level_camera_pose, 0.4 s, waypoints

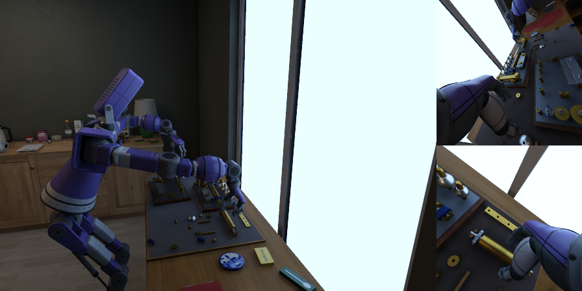R 53 657 1191, -49 87 -13, 83 50 23, 52, tips 15 13 124, 23 80 126, 6 81 125, -10 40 66. L -273 556 1766, 2 100 -1, -81 2 58, 62, tips 15 -8 125, 23 -85 125, 6 -85 125, -10 -40 66. Base. Camera 748, 0 27 96, 100 0 0
R513664548451587487583550523052t500500500i500500500m500500500r500500500 L432639692502600499419502558062t500500500i500500500m500500500r500500500 B500500500

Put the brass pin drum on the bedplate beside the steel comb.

R513665548452587487584550523052i500499500 L426636710500600500430500571062
